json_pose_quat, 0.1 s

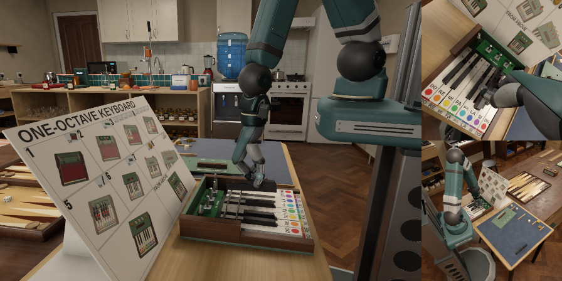R 258 260 79, -60 -5 -80, 80 7 -60, 0, tips 45 59 111, 20 45 119, 6 40 64. Base. Camera 163 828 341, 37 -89 -28, -93 -38 -1
{"arm": {"position": [0.258, 0.260, 0.079], "rotation": [0.214, -0.641, -0.699, 0.234], "gripper": 0.000, "thumb": [0.045, 0.059, 0.111], "index": [0.020, 0.045, 0.119], "middle": [0.006, 0.040, 0.064]}, "base": [0.000, 0.000, 0.000]}

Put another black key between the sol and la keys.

{"arm": {"position": [0.259, 0.260, 0.077], "rotation": [0.215, -0.644, -0.696, 0.233], "thumb": [0.042, 0.058, 0.112], "index": [0.020, 0.044, 0.119]}}
